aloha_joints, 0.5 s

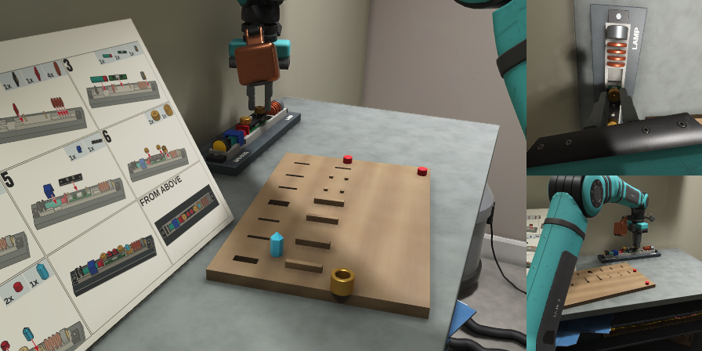R joints 25 31 72 0 78 -149, 867 -376 69, 0 0 -100, -83 -56 0, 20. Camera 219 395 358, 58 -71 -40, -77 -64 1
[0.436, 0.533, 1.250, 0.000, 1.357, -2.595, 0.18]

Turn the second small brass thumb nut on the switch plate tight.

[0.437, 0.533, 1.250, 0.004, 1.352, -1.785, 0.15]
